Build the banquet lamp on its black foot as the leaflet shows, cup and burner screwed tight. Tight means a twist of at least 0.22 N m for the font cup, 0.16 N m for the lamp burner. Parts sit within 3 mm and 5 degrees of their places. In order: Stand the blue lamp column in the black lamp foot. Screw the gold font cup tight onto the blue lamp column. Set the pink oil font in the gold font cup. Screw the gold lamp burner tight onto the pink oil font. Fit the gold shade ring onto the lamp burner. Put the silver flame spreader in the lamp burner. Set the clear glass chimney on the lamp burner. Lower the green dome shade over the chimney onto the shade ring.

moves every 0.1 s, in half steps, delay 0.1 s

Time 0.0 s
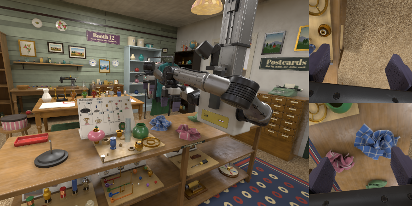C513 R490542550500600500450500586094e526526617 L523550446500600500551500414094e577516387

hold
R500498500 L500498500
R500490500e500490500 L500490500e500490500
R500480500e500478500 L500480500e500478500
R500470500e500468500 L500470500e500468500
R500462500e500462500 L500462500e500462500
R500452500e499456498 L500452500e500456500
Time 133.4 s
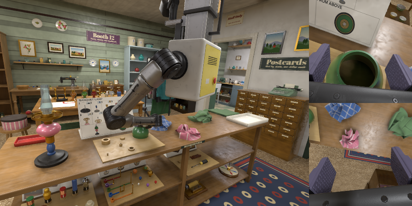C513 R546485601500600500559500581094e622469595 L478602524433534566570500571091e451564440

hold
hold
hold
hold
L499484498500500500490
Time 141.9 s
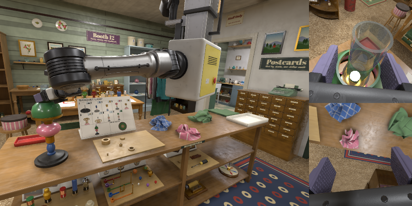C513 R546485601500600500559500581094e622469595 L363543439409534524525500597080e441503359

hold
hold
hold
L515494495500500500508
L533488492
L546484488
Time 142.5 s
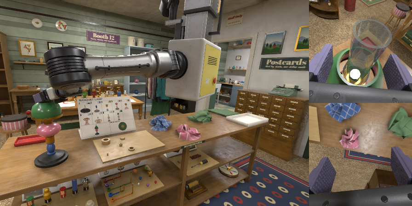C513 R546485601500600500559500581094e622469595 L366541438409534524525500597085e442502357

L552480486
L562474483
L572470482
L578468480
L578468480
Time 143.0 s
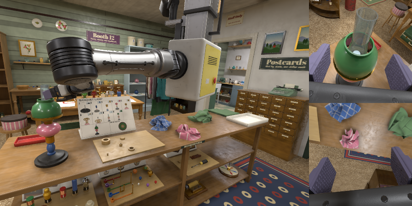C513 R546485601500600500559500581094e622469595 L384534434409534524525500597093e451496348

L564478483
L543490489
L522498495
hold
hold
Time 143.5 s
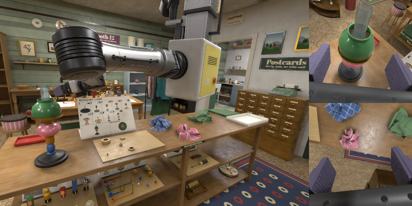C513 R546485601500600500559500581094e622469595 L394531431409534524525500597093e456493344

hold
hold
hold
hold
hold
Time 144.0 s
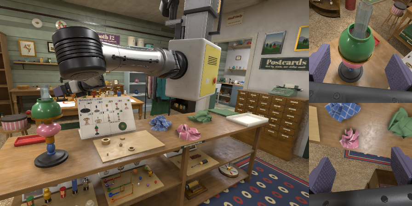C513 R546485601500600500559500581094e622469595 L394531431409534524525500597093e456493344

hold
hold
hold
hold
hold
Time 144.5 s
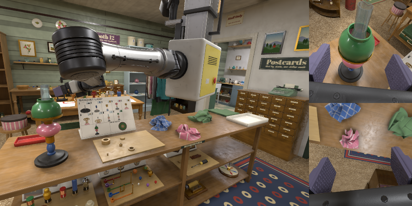C513 R546485601500600500559500581094e622469595 L394531431409534524525500597093e456493344

done
